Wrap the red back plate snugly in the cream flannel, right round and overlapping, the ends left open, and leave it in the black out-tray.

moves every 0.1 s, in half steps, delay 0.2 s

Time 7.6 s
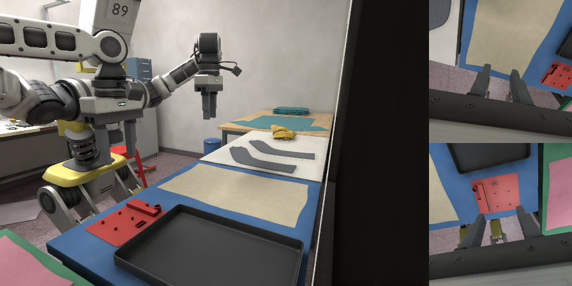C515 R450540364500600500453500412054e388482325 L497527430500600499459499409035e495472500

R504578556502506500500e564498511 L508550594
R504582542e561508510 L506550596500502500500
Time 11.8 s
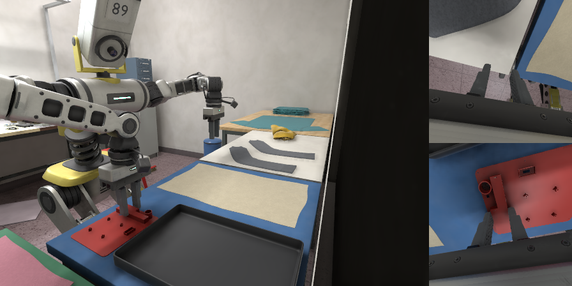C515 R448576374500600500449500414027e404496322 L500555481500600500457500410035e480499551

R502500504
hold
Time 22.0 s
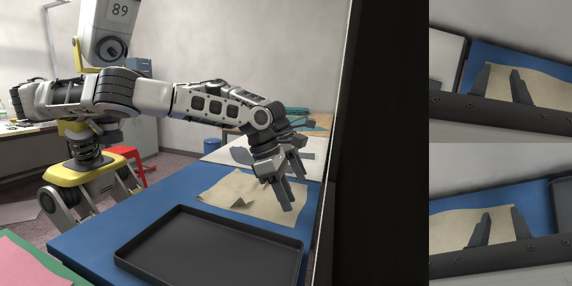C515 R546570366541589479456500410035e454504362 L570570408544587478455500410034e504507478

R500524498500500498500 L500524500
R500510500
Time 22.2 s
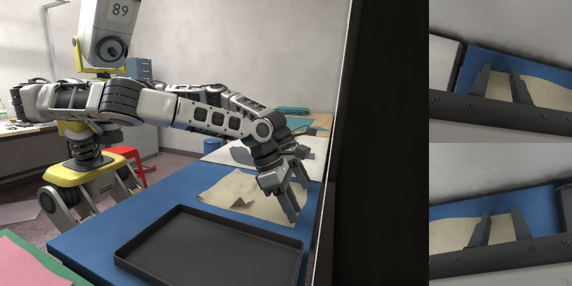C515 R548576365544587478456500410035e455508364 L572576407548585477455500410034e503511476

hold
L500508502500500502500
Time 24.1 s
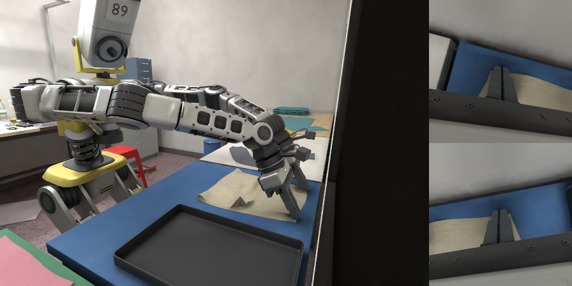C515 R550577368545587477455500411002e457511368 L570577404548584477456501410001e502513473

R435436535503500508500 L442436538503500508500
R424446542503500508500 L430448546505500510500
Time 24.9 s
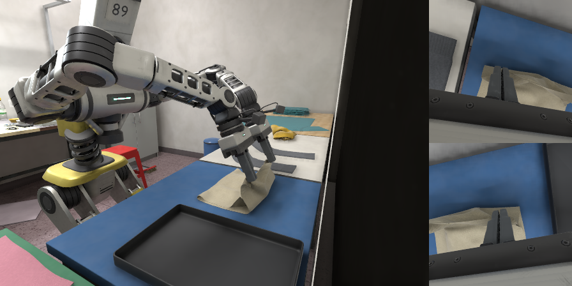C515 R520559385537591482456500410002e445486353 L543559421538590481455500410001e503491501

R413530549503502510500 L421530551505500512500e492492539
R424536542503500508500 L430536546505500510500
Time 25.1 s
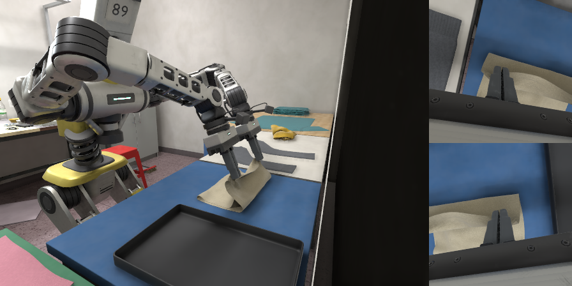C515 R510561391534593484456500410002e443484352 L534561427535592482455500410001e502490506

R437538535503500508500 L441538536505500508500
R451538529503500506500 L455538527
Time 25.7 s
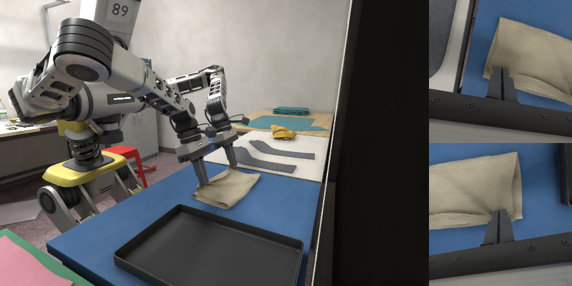C515 R492571401528595485455500411002e445486353 L517571437529595486455500410001e502492512

R500500500
R500500500500500500540 L500500500500500500533
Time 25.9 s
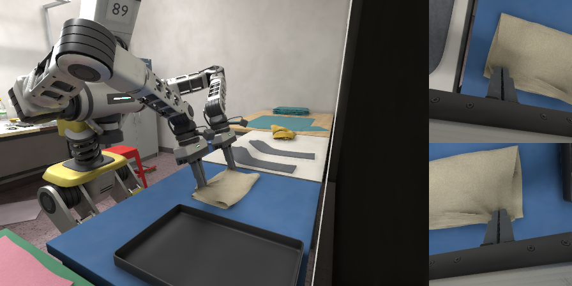C515 R492572401528595486455500411002e445486354 L516572438528595486455500410001e502492512

R500498500500500500540
R500498500500500500534 L500498500
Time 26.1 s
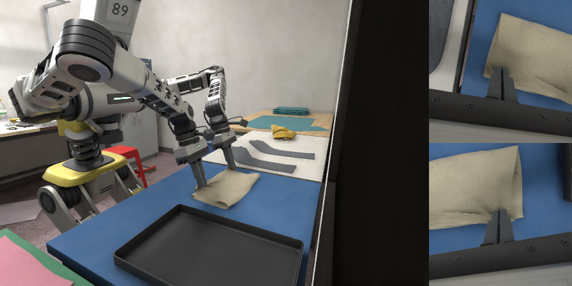C515 R492572401528595486455500411002e445486354 L516572438528595486455500410001e502492512

R500498500
R500492500 L502492500
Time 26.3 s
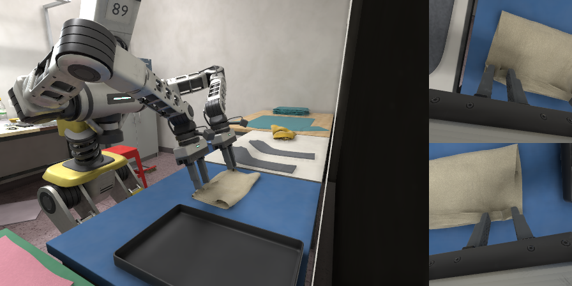C515 R492572401528595486455500411042e445486354 L516572438528595486455500410035e502492512

R502470502 L502470502
R509452507502500502500 L505446512500498504500
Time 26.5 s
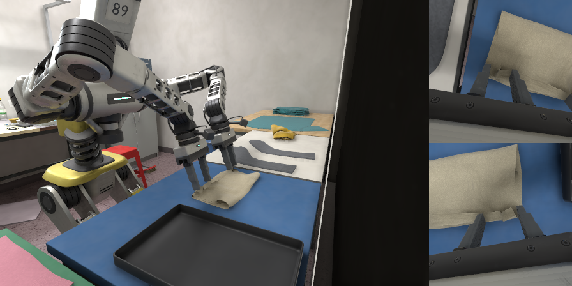C515 R492572401528595486455500411056e445486354 L516572438528595486455500410034e502492512

R531460527505502508500 L518438538505496510500
R555480545508504515500 L531446565508494517500
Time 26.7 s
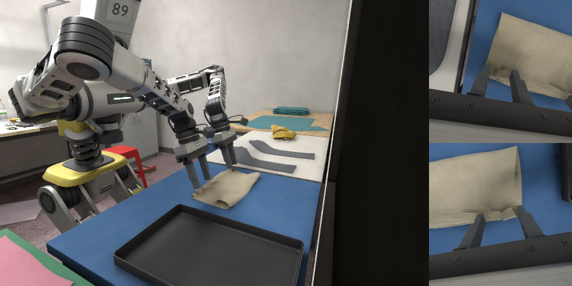C515 R492569402528595486455500411056e444484353 L517569438528595486456500410034e501491513

R566494557508504519500 L537454583508494521500
R569500559510506517500 L539458586508494521500
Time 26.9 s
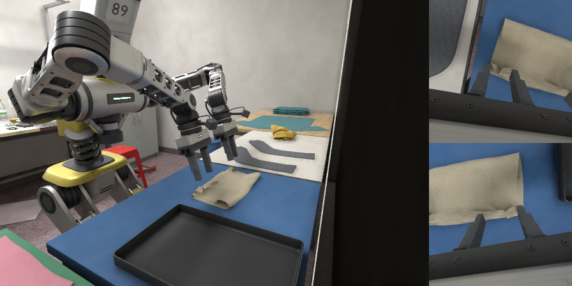C515 R494564404526596487455500411056e445483355 L518562441526596488457500410034e499488517

R569502561510506517500 L539458586510492521500
R568502557510506517500 L537462585510492521500e483496530
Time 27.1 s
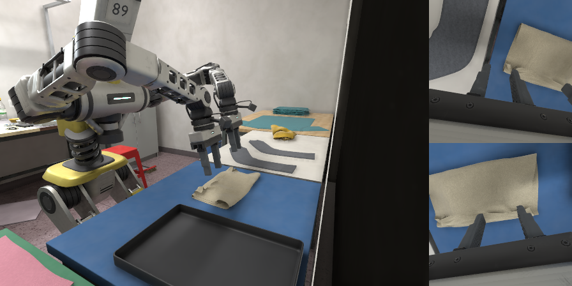C515 R502564410519598490453500412056e450486361 L522557450518598491459499409034e497488524

R560502550507504513500 L532466573510494519500e486492520
R546502537507504509500 L526474556508496515500
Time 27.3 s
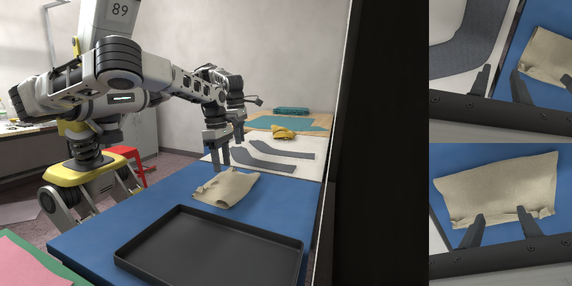C515 R510564418510599494451500413056e457493373 L527552461509600495462499407034e493489531

R526500519505502506500 L515486531
R511500505 L505496512502498502500
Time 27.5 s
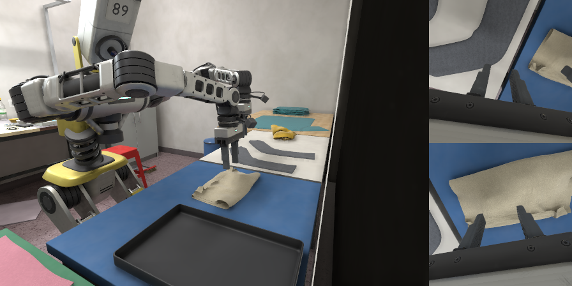C515 R516564423505600497450499413056e459497381 L530548469502600498464499407034e493488532

hold
hold
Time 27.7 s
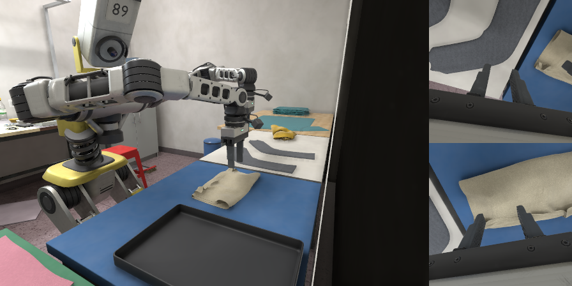C515 R518564425503600498449500414056e460498382 L532547471500600499464499407034e492488532

R494518505502502502500
R487536509503502506500
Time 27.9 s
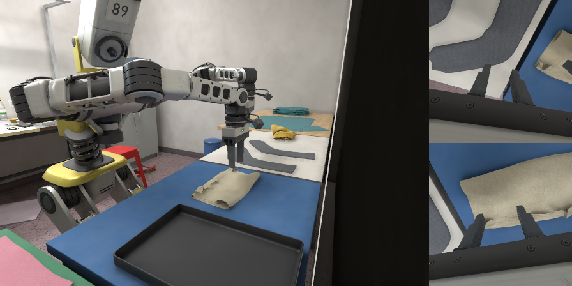C515 R518564425503600498449500414056e460498382 L531547472500600500465500406034e492488532

R487548507503500506500
R494546505
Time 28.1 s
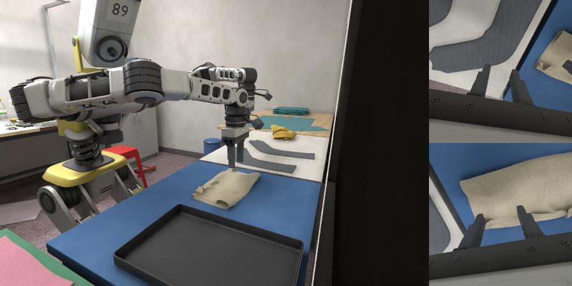C515 R518565425503600499449500414056e460499382 L531547472500600500465500406034e492488532

R498540500
R500530500
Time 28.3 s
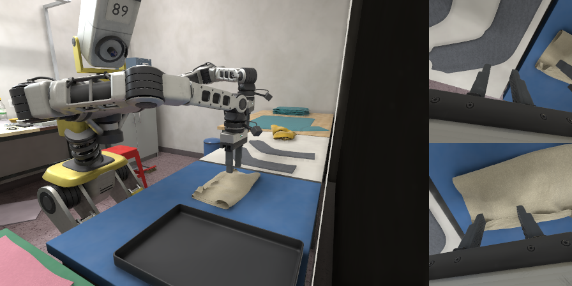C515 R516570426500600500449500414056e460502383 L532547472500600500465500406034e492488532

R500514500
R500504500
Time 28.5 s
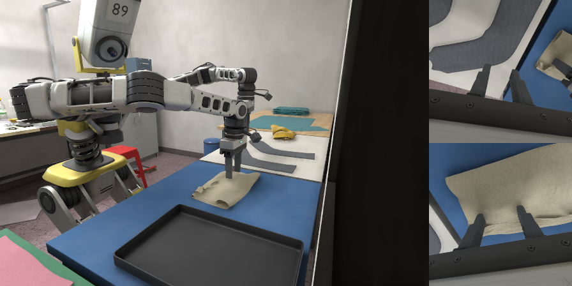C515 R516576426500600500449500414056e461505383 L532547471500600500465500406034e492488532

hold
hold
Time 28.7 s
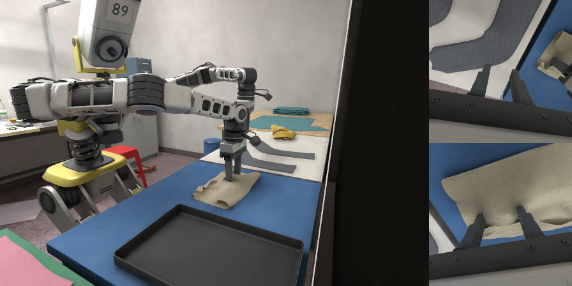C515 R516577426500600500449500414056e461505383 L532547471500600500465500406034e492488532

R500502500500500500490
R500502500500500500490
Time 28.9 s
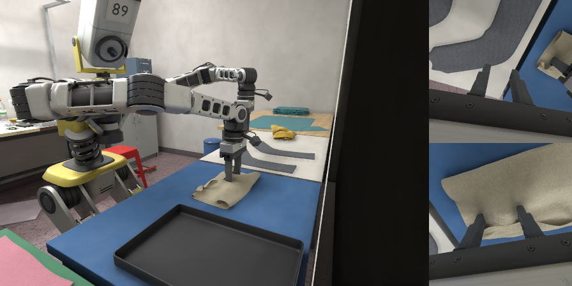C515 R516577426500600500449500414056e461505383 L532547471500600500465500406034e492488532

R500502500500500500490
R500500500500500500490
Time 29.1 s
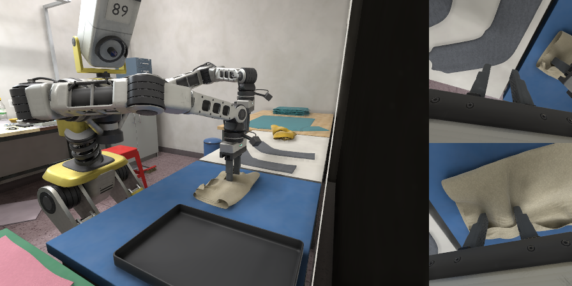C515 R516577426500600500449500414046e461506383 L531547471500600500465500406034e492488532

R500500502500500500490
R500500502500500500490
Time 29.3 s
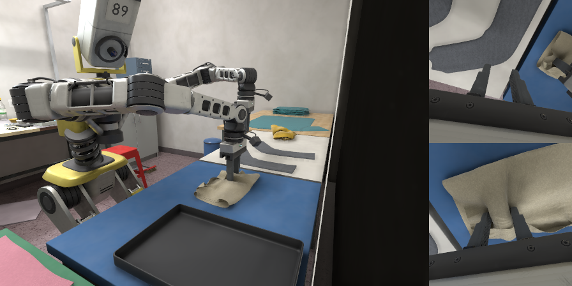C515 R516577426500600500449500414036e461505383 L531547471500600500465500406034e492488532

R500500500500500500490
R500500500502500500490
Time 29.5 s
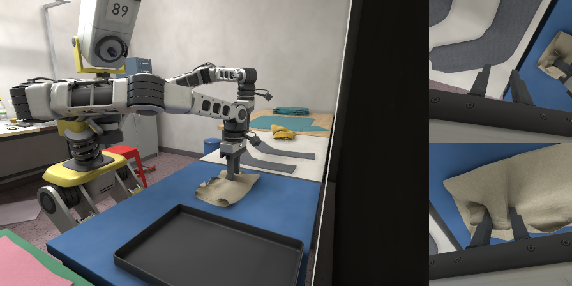C515 R516577426500600500449500414031e461505383 L531547471500600500465500406034e492488532

R500500500502500500490
hold
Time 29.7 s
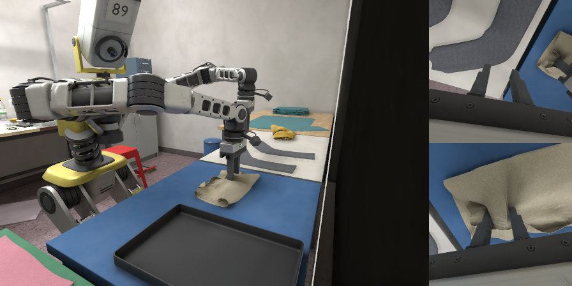C515 R516577426500600500449500414030e461505383 L532547471500600500465500406034e492488532

hold
R500468496
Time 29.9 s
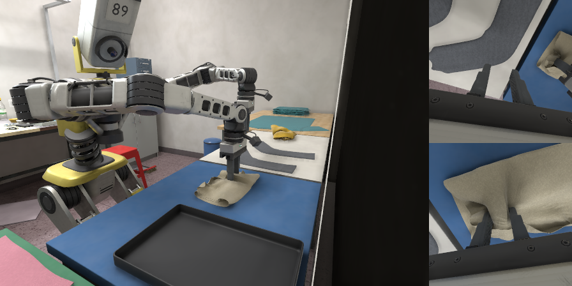C515 R516577426500600500449500414030e461505382 L531547471500600500465500406034e492488532

R501436488500502500500
R499416470500510500500
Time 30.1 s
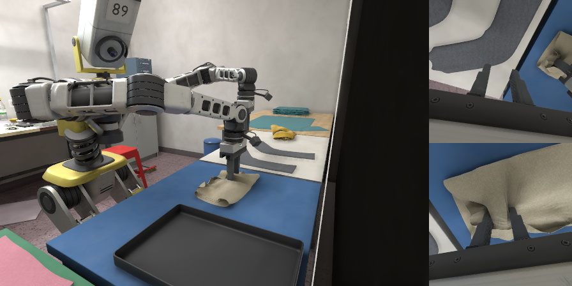C515 R516577426500600500449500414030e461505382 L532547471500600500465500406034e492488532

R497418452498518500500e484448465
R498444438500526502500e482458460
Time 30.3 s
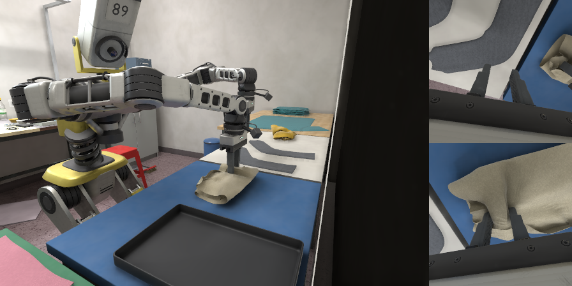C515 R516568424500600500448500415030e460502381 L531547472500600500465500406034e492488532

R496478428500534502500e481478452
R496498422500538500500
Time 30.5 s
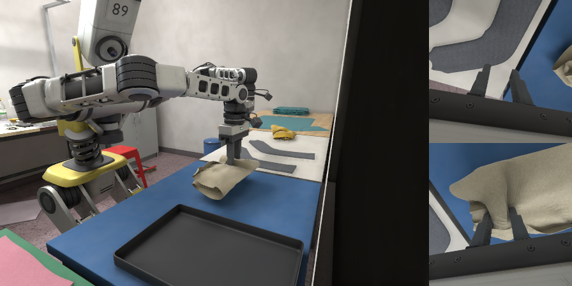C515 R516560419501600500441500419030e459496377 L532547471500600500465500406034e492488532

R496500422498540500500
R496500424498540500500
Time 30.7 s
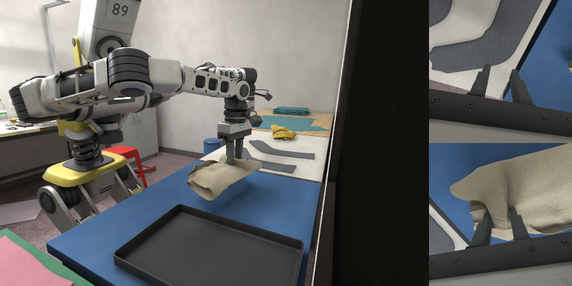C515 R516559411500600501431500428030e457494372 L532547471500600500465500406034e492488532

R496500424500538500500 L500500500
R496498422500538500500
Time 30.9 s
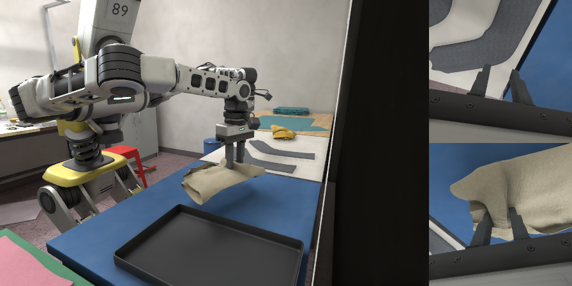C515 R515559400500600500419500442030e453493364 L532547471500600500465500406034e492488532

R496498422500538500500
R496498424500538500500
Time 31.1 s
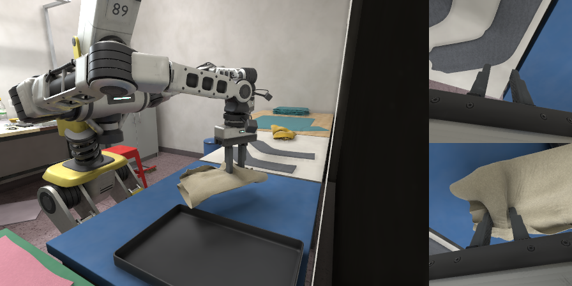C515 R515559394500600500413500450030e452493362 L532547471500600500465500406034e492488532

R496500424500538500500
R498500424498538500500
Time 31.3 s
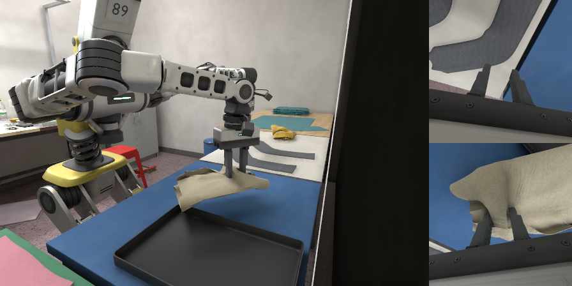C515 R514559386500600500407500463030e450493357 L531547471500600500465500406034e492488532

R498498424498540500500
R496498424500540500500
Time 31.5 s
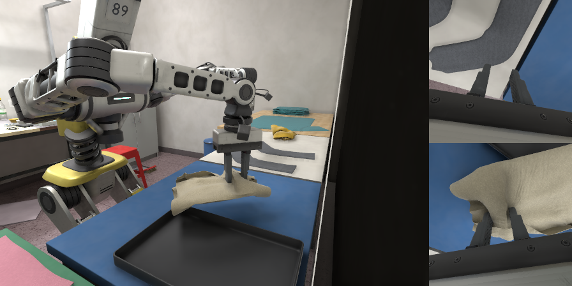C515 R514559378500600500403500477030e447493353 L531547471500600500465500406034e492488532

R496498424500538500500e482498478
R496500424500538502500e484500484
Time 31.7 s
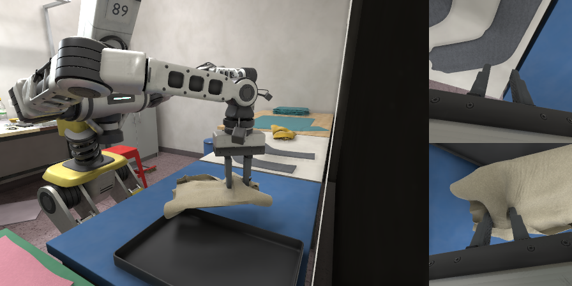C515 R514558370500600500400500492030e445493350 L532547471500600500465500406034e492488532

R496498424500538500500e486500483
R496500422500538500500
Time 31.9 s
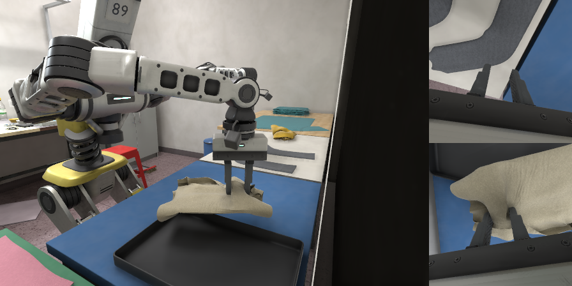C515 R513558361500600500400500506030e443493348 L531547471500600500465500406034e492488532

R496500422500538500500
R496512424498538500500
